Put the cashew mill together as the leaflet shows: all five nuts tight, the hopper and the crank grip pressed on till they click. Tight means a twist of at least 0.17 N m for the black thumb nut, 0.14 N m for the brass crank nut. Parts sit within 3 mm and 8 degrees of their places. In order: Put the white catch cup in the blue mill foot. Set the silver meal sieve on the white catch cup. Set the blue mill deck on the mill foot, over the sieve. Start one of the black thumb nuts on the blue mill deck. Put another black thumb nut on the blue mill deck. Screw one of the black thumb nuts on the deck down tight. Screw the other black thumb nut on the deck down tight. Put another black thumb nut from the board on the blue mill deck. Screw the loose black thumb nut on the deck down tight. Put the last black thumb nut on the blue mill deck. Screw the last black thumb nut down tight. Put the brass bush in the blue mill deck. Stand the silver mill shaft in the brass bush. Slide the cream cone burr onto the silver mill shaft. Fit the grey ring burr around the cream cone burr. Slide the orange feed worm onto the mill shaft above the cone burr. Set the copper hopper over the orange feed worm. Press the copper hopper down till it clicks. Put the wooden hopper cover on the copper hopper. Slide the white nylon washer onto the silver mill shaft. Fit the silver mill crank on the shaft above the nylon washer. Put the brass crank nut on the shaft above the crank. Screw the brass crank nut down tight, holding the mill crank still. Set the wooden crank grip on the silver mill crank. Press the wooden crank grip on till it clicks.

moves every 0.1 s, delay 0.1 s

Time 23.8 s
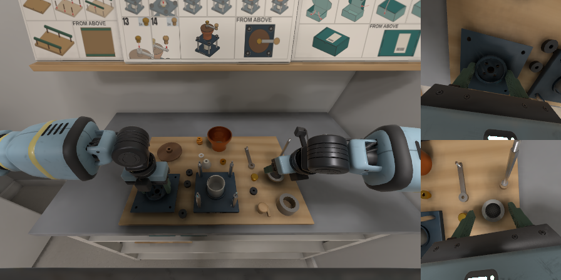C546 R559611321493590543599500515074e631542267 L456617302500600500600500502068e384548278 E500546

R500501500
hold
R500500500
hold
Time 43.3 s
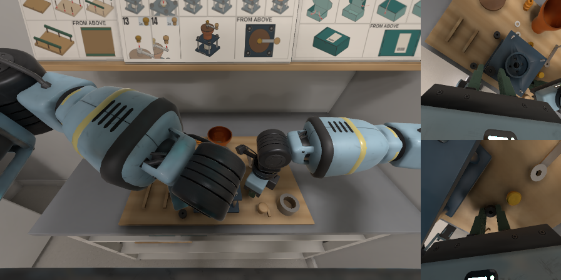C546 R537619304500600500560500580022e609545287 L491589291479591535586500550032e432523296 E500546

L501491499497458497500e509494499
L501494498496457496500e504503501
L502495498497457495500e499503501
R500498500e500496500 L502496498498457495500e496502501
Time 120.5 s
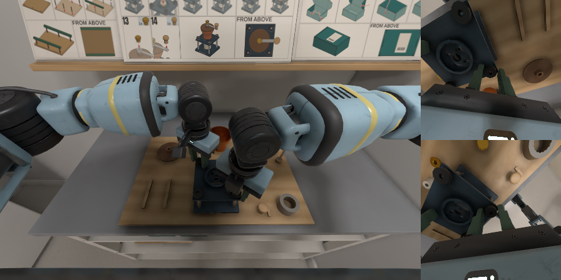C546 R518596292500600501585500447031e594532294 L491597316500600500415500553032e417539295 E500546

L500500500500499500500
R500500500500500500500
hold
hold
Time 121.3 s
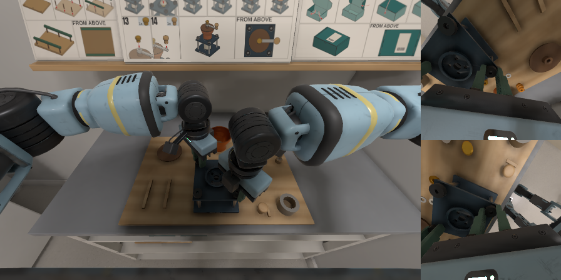C546 R518596291500600500553500415024e594532294 L491597316500600500446500584022e417540296 E500546

R500500500500557500500 L499500500500557500500e500500500
R500500500500557500500 L499500500500557500500
R500500500500556500500e499494499 L499500500500556501500
R500500500500557500500 L499500500500557501500
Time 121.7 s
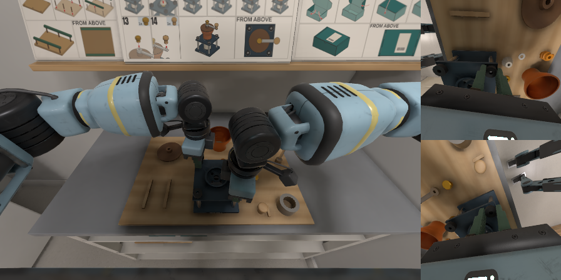C546 R518596292500600500461500408024e594529294 L491597316500600500538500592022e417541296 E500546

R500500500500557499500 L499500500500557500500e501499500
R500500500500557499500 L499500500500557500500
R500500500500557500500e499494499 L499500500500556500500
R500500500500557500500 L500500501500557500500
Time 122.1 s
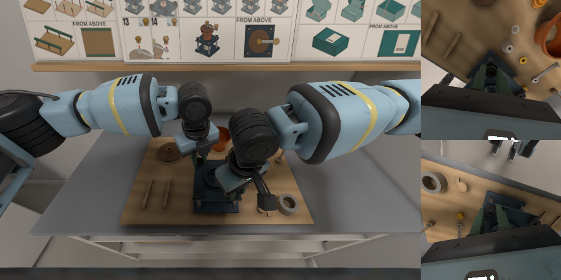C546 R518597292500600500405500469024e593528293 L491598316500600499595501532022e417541296 E500546

R500500500500556499500 L500500501501557500500e502500501
R500500500500557499500 L500500501501557500500
R500500500500557499500e499492499 L500500500501557500500
R499500500500557499500 L500500500501557500500
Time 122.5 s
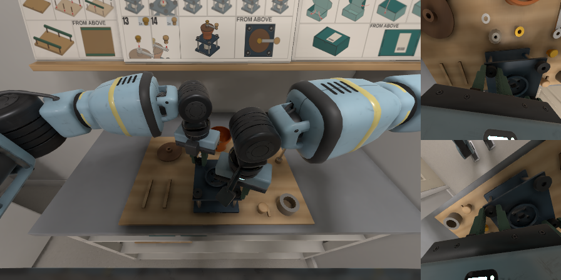C546 R518596292500600500414500550024e593526293 L491597316499600500587500450022e417542296 E500546

R500500500500483500500 L500500500500483500500
hold
hold
hold
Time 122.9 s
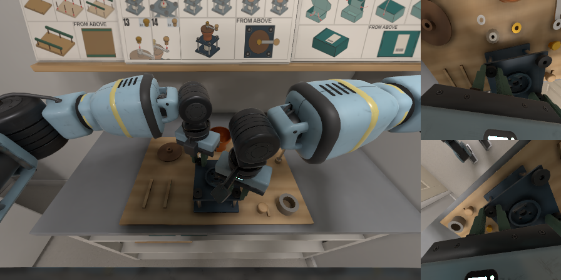C546 R518597292500600500407500537023e593527293 L491598317499600500593500463022e417543296 E500546

hold
R499500500500518500500 L499500501499520500500
R499500499500536500500 L499501502499537500500
R499500499500542499500 L499501502500529499500e500498501
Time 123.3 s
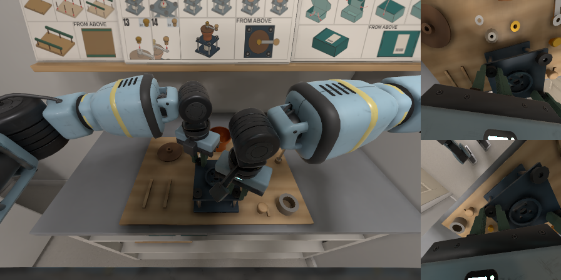C546 R518597292500600500419500558023e593527294 L491598317499600499580500441022e417543296 E500546

R499500499500540499500e497493500
R499500500500526500500
R500500500500511500500
hold
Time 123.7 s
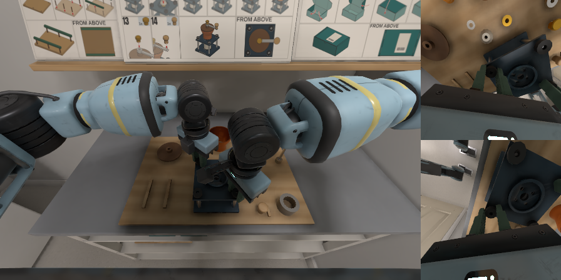C546 R518596291500600500446500584024e592524293 L491597316500600499575499434022e417541296 E500546

hold
L500500500500500500500
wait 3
R500500500500500500510 L500500500500500500510
R500500500500500500508
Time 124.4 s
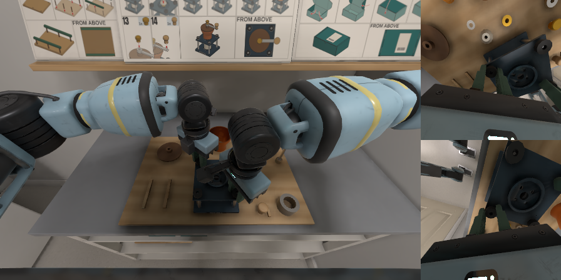C546 R518596291500600500447500585024e593524293 L491597316500600499575499434022e417541296 E500546

hold
hold
hold
R500493500500499500500 L499493501500501500500
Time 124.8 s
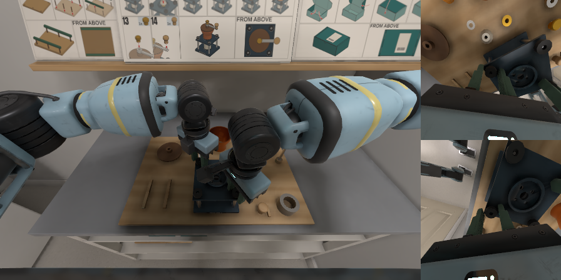C546 R518596291500600500447500585032e593524293 L491597316500600499575499434032e417541296 E500546

R501484501500497500500 L499485502
R506479505500489500500 L505483504500498500500
R512481510500479500494 L512487507500493501504
R519484517500472500500 L518497516500488501500
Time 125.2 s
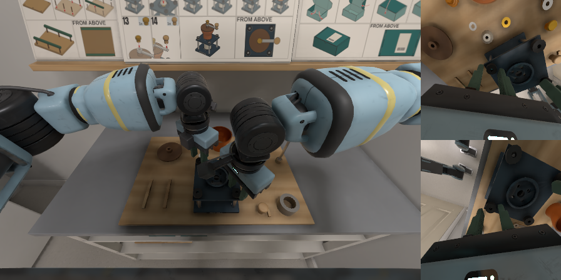C546 R519591292500600500440500580032e594522292 L492592317500600499575499434032e418539296 E500546

R526487523500468500500 L523507524500483500500
R529490526500467500500e524504488 L525519527500481500500
R531491527500467500500e523503487 L525529527501480500500e533513503
R532492527500467500500e521505488 L525535521501482500500e533516501
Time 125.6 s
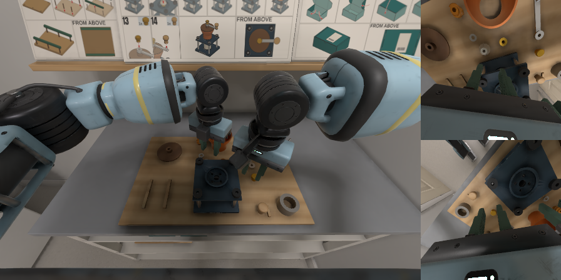C546 R530584302500600501408500540026e607523286 L502596328500600498590500456036e433542298 E500546

R532493528500467500500e519506489 L524535514501486500500e529517499
R532496528500468499500e516507490 L519533506500491500500e523517499
R532495529500468500500e514507491 L512524503500494500500
R532496529500467500500e512506492 L505513501
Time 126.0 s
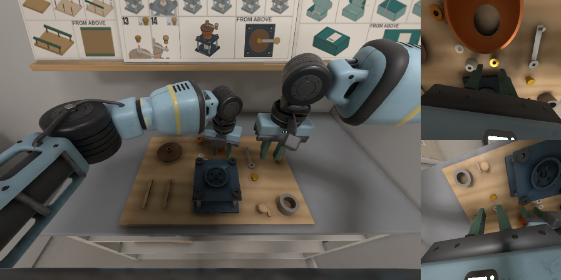C546 R543581313500600500400500499026e613525282 L510609333499600498596500473036e442548298 E500546

R532498528500467500500e510505493 L501505500
R531499527501467499500
R530500527501467499500
R528504524500467500500
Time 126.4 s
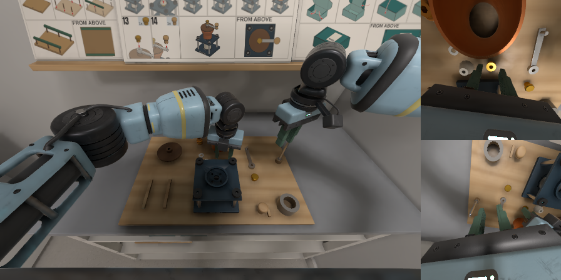C546 R558580328500600500416500446026e618529279 L512613333499600499597500476036e444549298 E500546

R525507522500468500500
R517510515501474500500
R508510508501481500500e501504500
R503507503500490499500
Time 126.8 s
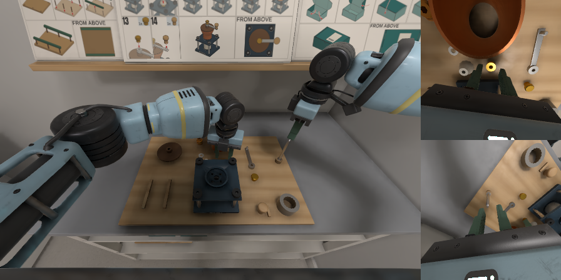C546 R567584335500600500445500416026e619532279 L512613333500600499597500476036e444549298 E500546

hold
hold
R500500500501500500500
hold
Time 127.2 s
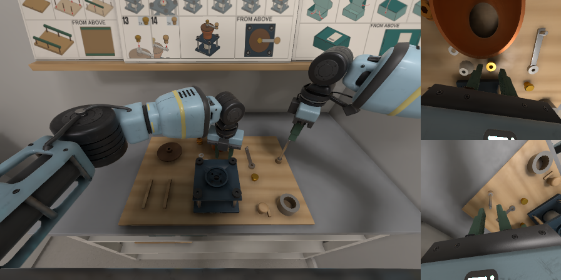C546 R568584336501600500450500413026e619532279 L512612333500600499597500476036e444549298 E500546

R500501500 L500501500
R499509501 L500506499
R499521503500499501500 L501512498501500500500
R499533503 L501514498
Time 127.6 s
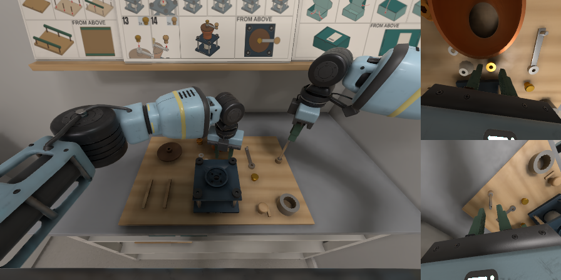C546 R568586336501600501450501413026e619533279 L512613333500600499597500476036e444550298 E500546

R500541501500500500500e499513502 L500513499500500500464
R500537500e498513503 L500509500
R500526500500500500474e499511502
R500516499
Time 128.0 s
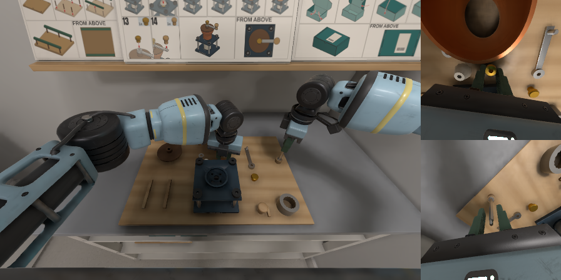C546 R567602337500600501451501413026e619539280 L512618333500600499597500476023e444553298 E500546

hold
hold
hold
hold
L500491500
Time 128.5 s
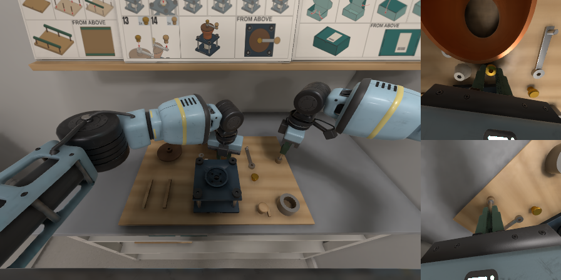C546 R567605337500600501451501413008e619540280 L512618333500600500597500476023e444552298 E500546

L500477499
L499460496500499500500
L498452490500498500500e491473501
L495451483500495500500e487471501
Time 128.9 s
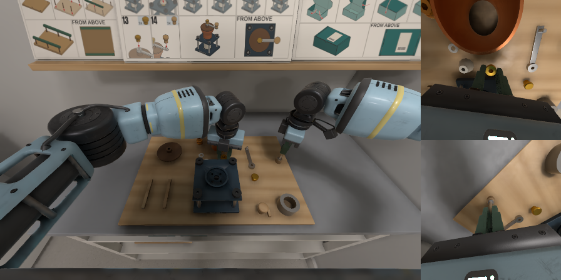C546 R567605337500600501451500413008e619540280 L512606331500600500597500477023e442545298 E500546

L492456475500493500500e482475500
L489468466499491500500e477481499
L488477460499490500500e478488499
L488491458499490500500e481496499
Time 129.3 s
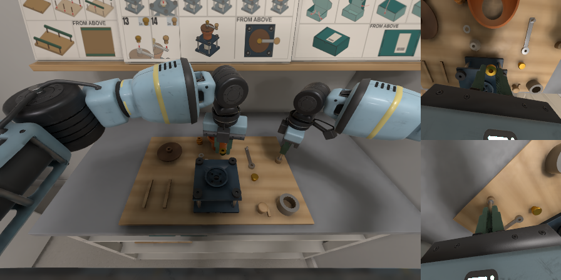C546 R567605337500600501451501413008e619541280 L508589319500600500599500488023e433536298 E500546

L489502460499490500500e484500499
L493509471499492500500e490502499
L497513484499495501500
L499509493
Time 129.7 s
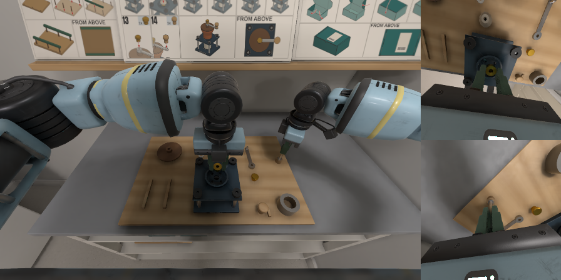C546 R567605337500600501451501413008e619540280 L505589305500600500600500500023e428536297 E500546

hold
hold
hold
L500504501
L500508501
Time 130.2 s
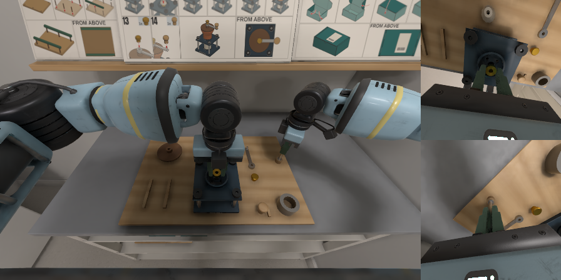C546 R567605337500600501451501413008e619540280 L504592303499600500600501502023e428537298 E500546

L500507501
L501505501
L501505501
L500506500
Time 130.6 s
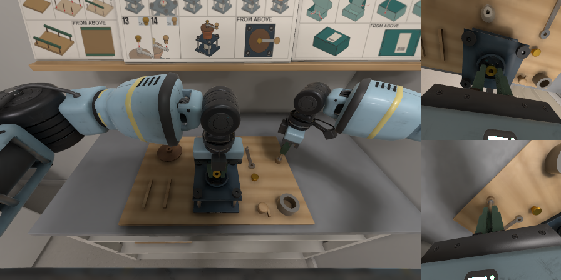C546 R567605337500600501451501413008e619540280 L505595304500600499600500501023e428539298 E500546

hold
hold
L500501500
L500497500
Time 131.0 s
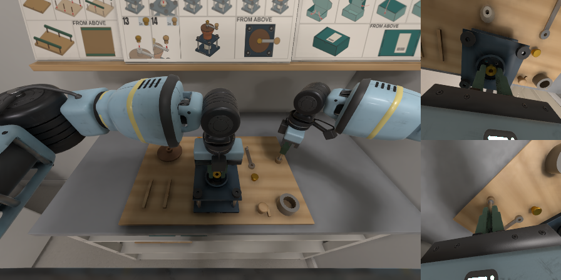C546 R567605337500600501451501413008e619540280 L505595304500600500600500501023e428539298 E500546

L500494500500500500500
L500493500
L500496500
L500498500
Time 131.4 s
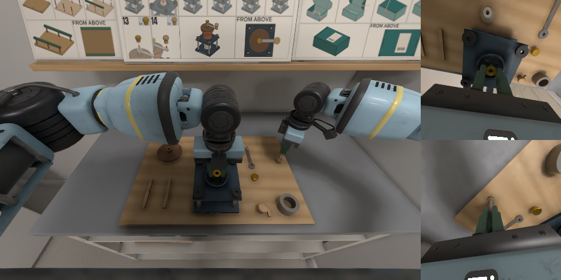C546 R567605337500600501451501413008e619540280 L505593304500600500600500501023e428538298 E500546

hold
hold
L500502500
L499504500
L499504500
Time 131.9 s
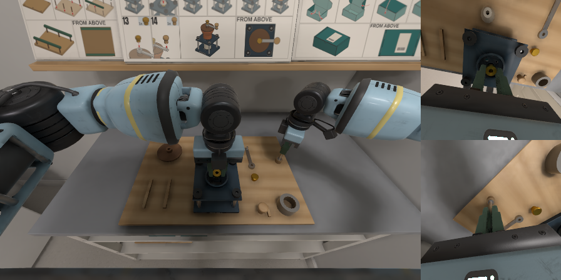C546 R567605337500600501451501413008e619540280 L505593304500600500600500501023e428539298 E500546

L500504500
L500505500
L500506500
L500505500
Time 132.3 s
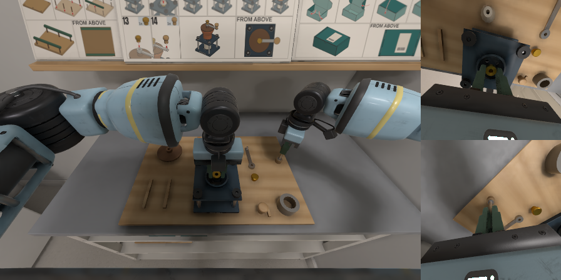C546 R567605337500600501451501413008e619540280 L504595304500600500600500501023e427540298 E500546

hold
hold
hold
L500501501
L500503501500500500510
